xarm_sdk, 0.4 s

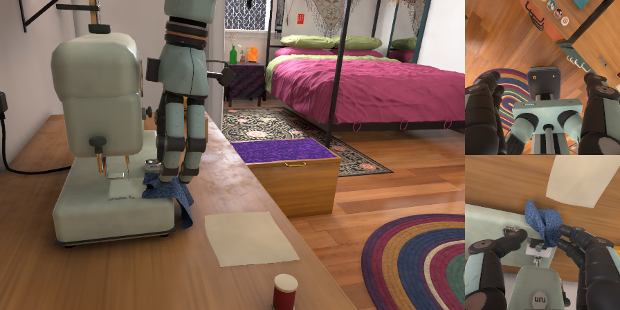R 298 -751 111, 11 -10 -99, 60 80 -1, 57, tips 0 -40 176, 15 39 178, -15 39 178. L 528 -5 372, 0 0 -100, 0 -100 0, 152, tips 0 92 177, 15 -91 178, -15 -91 178. Camera 690 -417 320, -81 -46 -36, -50 86 4
right.set_servo_cartesian([297.9, -750.6, 111.0, -179.4, 8.5, 143.0])
right.set_gripper_position(316)
right.move_thumb(0.0, -40.2, 176.2)
right.move_index(15.2, 38.8, 178.0)
right.move_middle(-15.2, 39.0, 178.1)
left.set_servo_cartesian([528.1, -5.2, 372.5, -179.9, -0.1, 0.2])
left.set_gripper_position(850)
left.move_thumb(0.0, 92.0, 176.6)
left.move_index(15.2, -90.6, 178.0)
left.move_middle(-15.2, -90.6, 178.0)

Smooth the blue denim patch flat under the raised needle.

right.set_servo_cartesian([286.9, -742.9, 113.5, -182.1, 13.1, 129.7])
right.set_gripper_position(335)
right.move_thumb(0.0, -41.7, 176.3)
right.move_index(15.2, 40.5, 178.1)
right.move_middle(-15.2, 40.4, 178.3)
left.set_servo_cartesian([528.2, -5.6, 372.1, -179.9, -0.1, 0.2])
